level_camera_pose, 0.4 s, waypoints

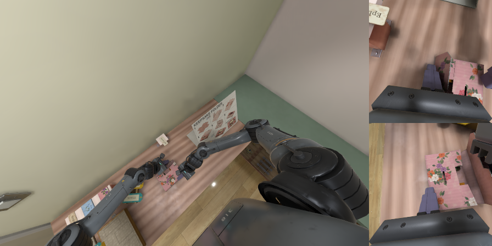R -32 882 34, -45 80 -39, -66 0 75, 0. L -124 892 133, 39 85 36, 67 1 -74, 0. Base. Camera 922, 0 90 44, 100 0 0
R492720258455580461434500575000 L469723283539585536567501426000 B500500500

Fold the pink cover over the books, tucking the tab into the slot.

R493723258456581461434500575000 L472721280539585535567500425000
